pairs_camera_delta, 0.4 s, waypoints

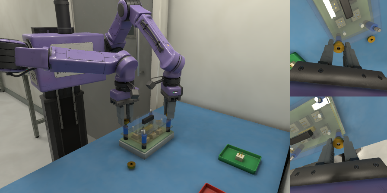R -74 87 744, -1 94 35, -79 21 -58, 27. L 96 69 802, -2 94 35, -24 -34 91, 27. Base. Camera 457, 1 -94 -35

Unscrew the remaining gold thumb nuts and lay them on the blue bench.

R: position x=-1 y=-15 z=-6 rotation rx=-0.1 ry=+2.5 rz=+0.9 grip=-27 | L: position x=+1 y=-9 z=-3 rotation rx=-0.2 ry=-0.5 rz=-0.6 grip=-27 | base forward=+0 left=+0 turn_left=+0.0
